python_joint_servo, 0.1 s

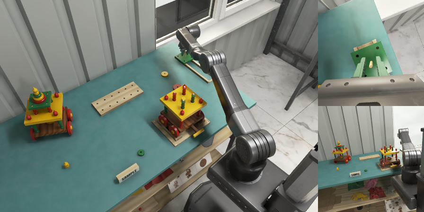R joints 22 81 12 1 66 -2, 826 -377 56, 32 -12 -94, -35 -94 0, 26. Torso joints 446. Base. Camera -104 663 1131, 49 -43 -76, -66 -75 0
arm.servo_j([0.383, 1.417, 0.218, 0.009, 1.158, -0.032])
arm.gripper.move(0.026)
torso.move(0.446)
base.move(0.000, 0.000, 0.000)

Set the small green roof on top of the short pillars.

arm.servo_j([0.383, 1.423, 0.230, 0.009, 1.137, -0.032])
